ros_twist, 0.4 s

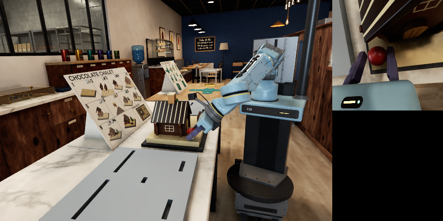R 809 -75 870, 25 -67 -70, -94 -35 0, 44. Base. Camera 1379 256 1132, -76 -59 -27, -60 80 -5

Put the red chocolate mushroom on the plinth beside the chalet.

twist: {linear: {x: -0.004, y: 0.004, z: 0.003}, angular: {x: 0.00, y: 0.00, z: 0.00}}
gripper: {position: 0.044}
cmd_vel: {linear: {x: 0.000, y: 0.000}, angular: {z: 0.000}}
